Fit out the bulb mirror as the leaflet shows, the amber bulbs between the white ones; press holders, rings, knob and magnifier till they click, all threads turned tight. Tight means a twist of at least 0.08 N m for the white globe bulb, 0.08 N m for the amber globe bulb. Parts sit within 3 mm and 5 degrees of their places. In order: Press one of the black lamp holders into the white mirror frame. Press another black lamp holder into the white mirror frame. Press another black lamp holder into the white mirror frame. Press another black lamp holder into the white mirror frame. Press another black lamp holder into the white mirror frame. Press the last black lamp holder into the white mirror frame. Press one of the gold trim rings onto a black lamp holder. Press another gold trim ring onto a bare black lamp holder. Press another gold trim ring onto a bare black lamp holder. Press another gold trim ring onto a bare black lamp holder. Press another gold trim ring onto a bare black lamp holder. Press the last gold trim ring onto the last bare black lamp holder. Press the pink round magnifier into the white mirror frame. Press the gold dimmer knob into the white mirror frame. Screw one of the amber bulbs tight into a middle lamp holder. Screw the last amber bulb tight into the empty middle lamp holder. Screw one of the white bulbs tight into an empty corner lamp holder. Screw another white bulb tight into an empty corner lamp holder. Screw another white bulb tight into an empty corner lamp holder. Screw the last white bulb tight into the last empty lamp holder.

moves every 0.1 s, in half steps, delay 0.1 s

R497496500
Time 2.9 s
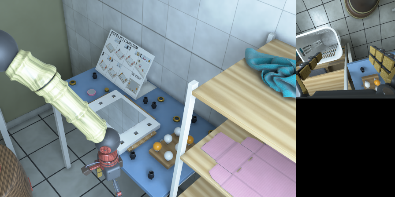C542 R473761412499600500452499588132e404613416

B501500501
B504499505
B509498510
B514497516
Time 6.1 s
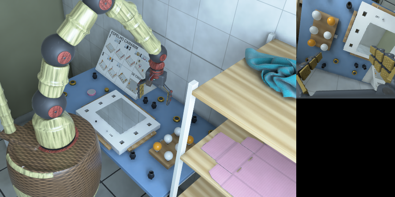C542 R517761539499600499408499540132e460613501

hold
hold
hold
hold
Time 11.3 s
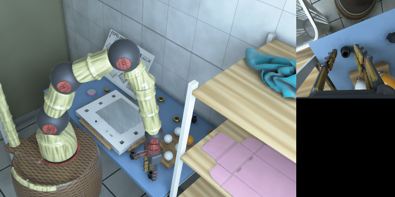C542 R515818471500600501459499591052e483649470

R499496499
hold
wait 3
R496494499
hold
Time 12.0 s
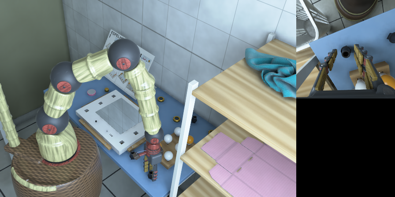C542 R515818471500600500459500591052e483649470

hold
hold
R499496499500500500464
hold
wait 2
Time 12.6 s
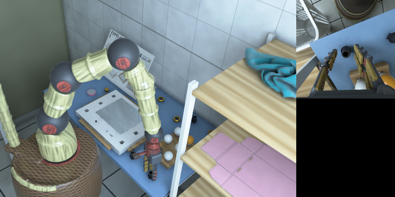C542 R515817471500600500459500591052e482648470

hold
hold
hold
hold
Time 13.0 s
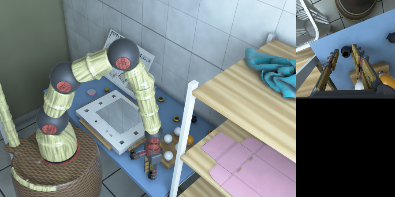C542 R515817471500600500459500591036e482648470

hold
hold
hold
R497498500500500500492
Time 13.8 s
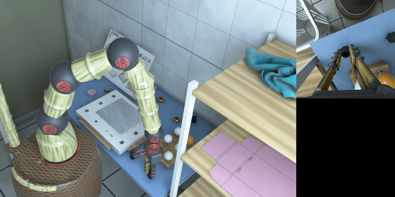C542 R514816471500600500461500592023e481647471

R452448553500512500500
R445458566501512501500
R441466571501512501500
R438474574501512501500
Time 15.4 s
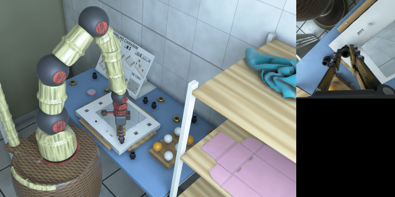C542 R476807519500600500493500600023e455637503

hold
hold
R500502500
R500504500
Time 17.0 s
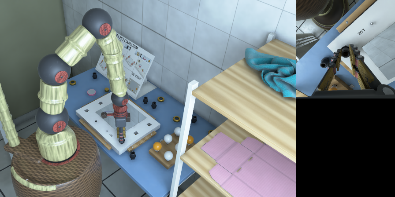C542 R476810520501600500491500600023e457639505

R497500497500520500500
R499500499499512501500
R499498499499496501500
hold
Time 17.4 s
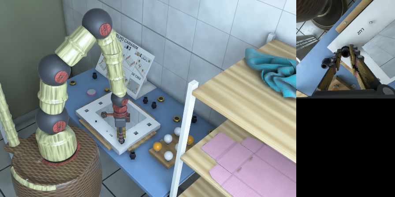C542 R476811520501600500496500600023e457640505

R497498497500496500500
hold
hold
R499506499
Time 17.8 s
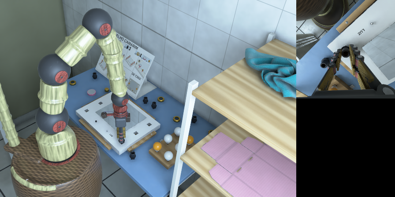C542 R476811520500600500493500600023e457639505

R499512499
R497514497
R497510497
R497510497
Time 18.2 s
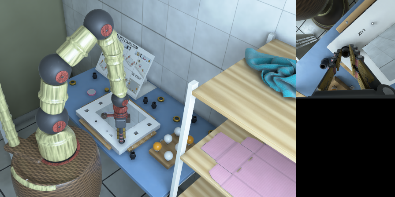C542 R476812520500600500493500600023e459641506

R497510497
hold
R497504497
R497502497
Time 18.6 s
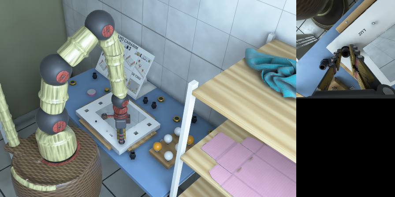C542 R476813520500600500493500600023e459642506

R497500497
hold
hold
R499496499
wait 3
R499498499500500500515
hold
hold
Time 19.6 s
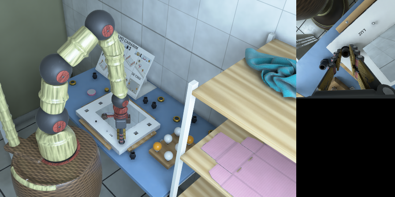C542 R476813520500600500493500600023e459642506

hold
R499496499
hold
hold
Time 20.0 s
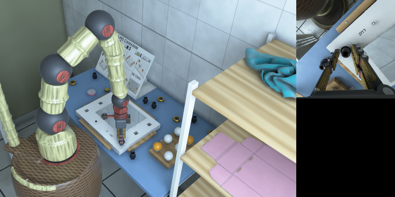C542 R476813520500600499493501600038e459642506

hold
R499482499503516500514
R500468500503532500500
R510462501500538500500
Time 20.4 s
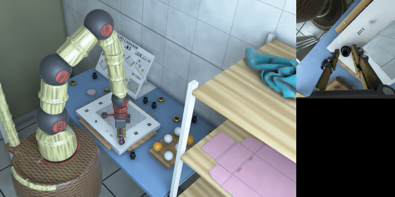C542 R476811520500600500501500600038e459641506

R523464507499538501500
R547474516500538500500
R569484525500538500500
R578494527500538500500
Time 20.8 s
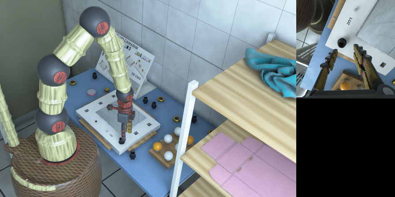C542 R486805523500600500533500594052e458637502

R578500527500538500500
R570504524500538500500
R562502521501538499500
R545500516501538499500
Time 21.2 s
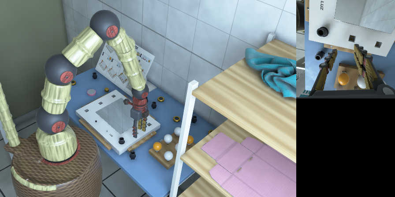C542 R500806528499600500556501583052e464640504

R529500510501536499500
R514500505500522497500
hold
hold
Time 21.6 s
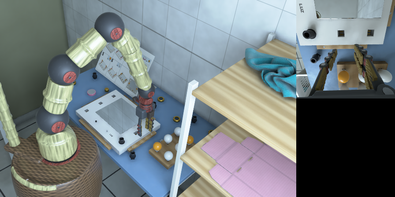C542 R506806530500600500572500570052e468643505

hold
hold
R489496479
R478496459
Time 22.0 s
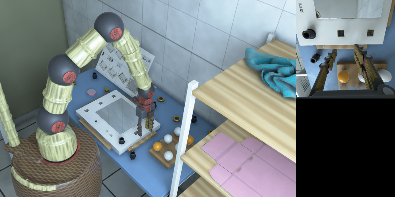C542 R506806530500600500571500570052e468643505

R469498436
R462498422
R459502417
R459508417
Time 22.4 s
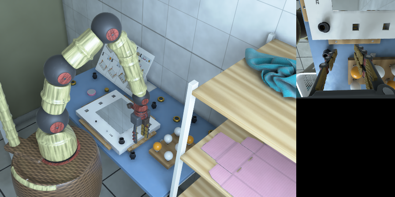C542 R499806516500600500571499570052e466640499

R463516425
R467524438
R480528463
R491530483
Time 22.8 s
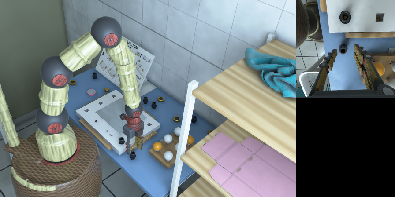C542 R492811501500600501571499570052e467640491

R497528494
R497524497
R499512499
hold
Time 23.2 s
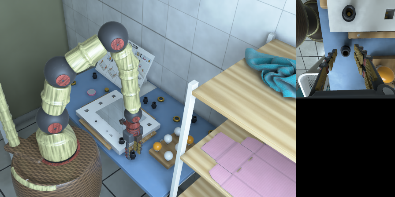C542 R492817500500600500571500570052e472645492

hold
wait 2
R497496500500500500464
hold
hold
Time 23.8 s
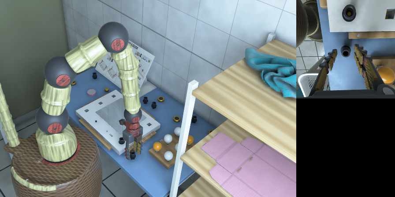C542 R492817500500600500571500570052e472646493

hold
R499498499
hold
hold
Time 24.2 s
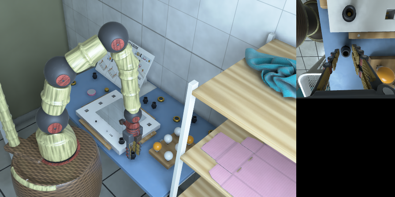C542 R492817500500600500571500570034e472646493

hold
hold
hold
R499484501500492500492
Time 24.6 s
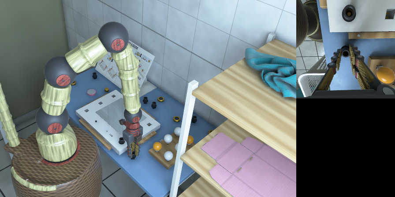C542 R492817500500600500571500570023e472646493

R499460507500478500500
R500442530500470500500
R502440564500466500500
R504450590500466500500
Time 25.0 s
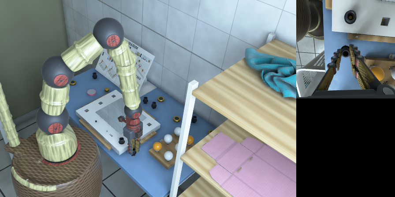C542 R492810503501600500561500579023e467640492

R505464605501466501500
R508482607501464501500
R506498603501464501500
R504510582501466501500
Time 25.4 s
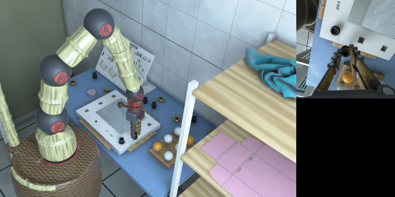C542 R494803524501600499539501592023e460637501

R501522550501466501500
R500522521503474500500
R499510504503488500500
hold
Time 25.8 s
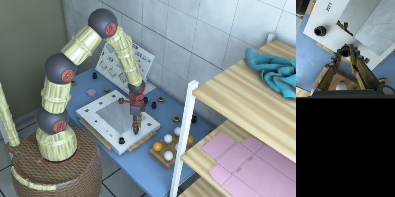C542 R495807537500600499516501599023e462642509

hold
hold
R499502501
R499504501
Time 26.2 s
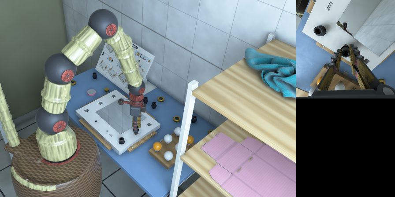C542 R495807536500600500515500599023e462642509

R499506499
R499504499
R499504499
R499504499
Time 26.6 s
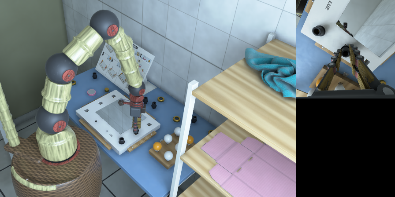C542 R495809537500600500515500599023e463644511

R499506499
R499504499
R497502497
hold
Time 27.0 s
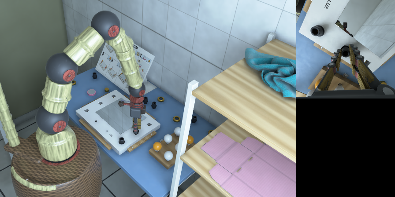C542 R495810537500600500515500599023e464644511

R497498497
R497498497500498500500
hold
hold
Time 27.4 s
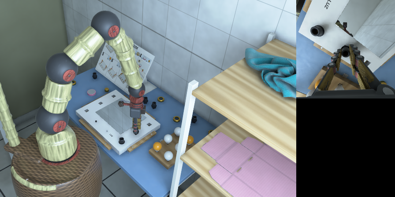C542 R495811537500600500514500599023e464645511

R497502497
R497506497
R497508497
R497510497
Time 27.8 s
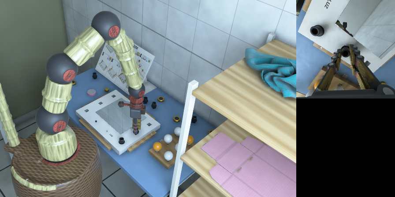C542 R495812537500600500514500599023e465645512

R497508497
R497510497
R497510497
R497512497
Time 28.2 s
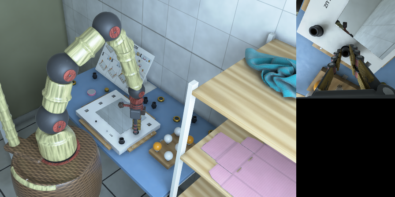C542 R495813537500600500514500599023e465646512

hold
hold
R497502497
R497500497
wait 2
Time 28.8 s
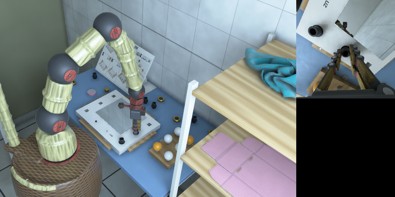C542 R495813537500600500514500599023e465647512

R497500497500500500515
hold
hold
hold
R499498499
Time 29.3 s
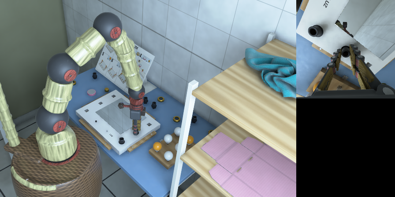C542 R495814536500600500514500599027e465647512

hold
hold
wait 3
R499478499500494500514
R501458501500486500500
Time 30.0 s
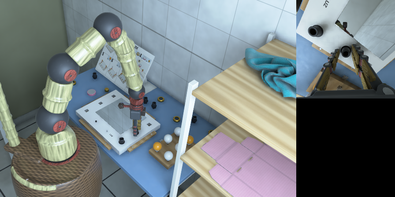C542 R495813537500600500514500599038e465646512

R520456508500482500500
R542466516500482500500
R571478529500482500500
R589486535500484500500
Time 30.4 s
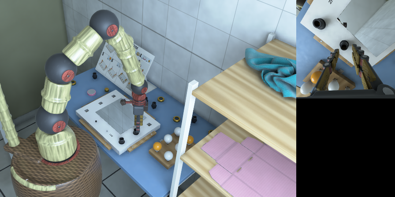C542 R500806538500600500502499600042e464643510

R595492538500484500500
R595494538499482499500
R594496537499482499500
R592498538501482499500
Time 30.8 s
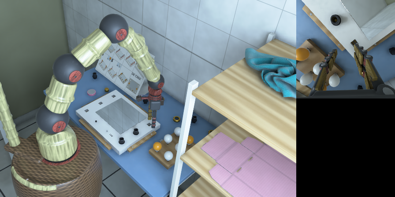C542 R520805547499600500489500599052e472649512

R591500537501484499500
R592500535500484497500
R588500537500482497500
R579500534503482497500
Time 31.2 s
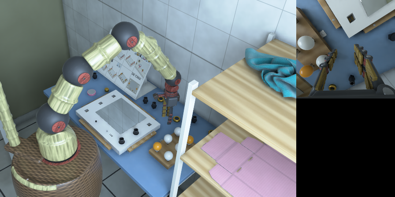C542 R543805556499600499475500597052e485661517

R561500525503484497500
R540500515500484497500
R520496508500490497500
hold
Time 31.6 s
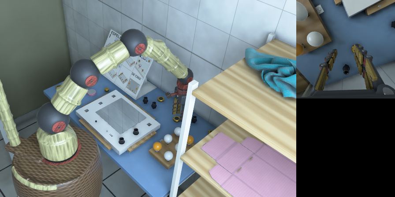C542 R555806561499600500464500593052e489666518

R497496497501500499500
hold
R497496500
hold
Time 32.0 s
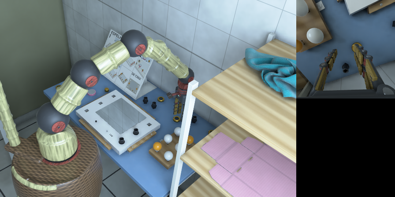C542 R556806561500600500463500593052e489667518

hold
R519496506
R542496514
R565500524
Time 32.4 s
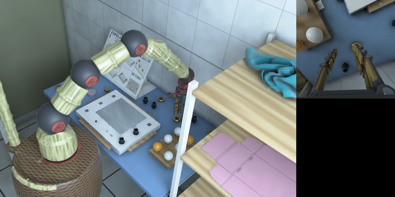C542 R558806562500600500463500593052e490668519

R579506529
R576516529
R563524523
R539528514
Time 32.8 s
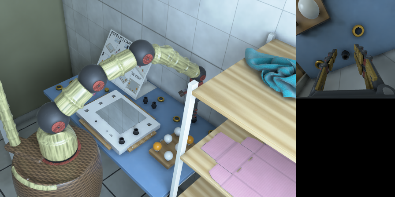C542 R574808567499600500463500593052e498681521

R516528504
R500526500
R496524499
R497512500
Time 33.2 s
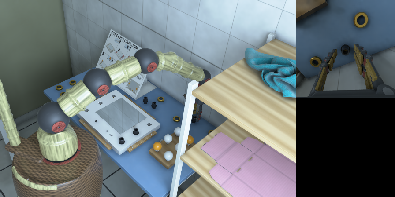C542 R579816569499600500463500593052e502692523

R499502499
hold
hold
hold
